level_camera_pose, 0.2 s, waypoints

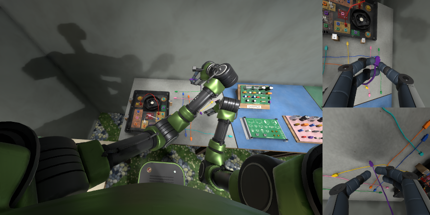R 334 695 387, -29 94 20, -83 -14 -54, 16, tips 0 -20 142, 12 6 136, -12 20 139. L 195 487 494, -30 87 39, 12 -37 92, 0, tips 0 10 146, 12 -10 144, -12 2 138. Base. Camera 802, 0 85 52, 100 0 0
R583674347471594520417486446016t500500500i500500500m500500500 L549622374470587539512463592000t500500500i500500500m500500500 B500500500

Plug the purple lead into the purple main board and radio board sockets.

R583674351472594519417486446021t500496503i500500501m500502502 L554618374t500480490i500523487m500503498
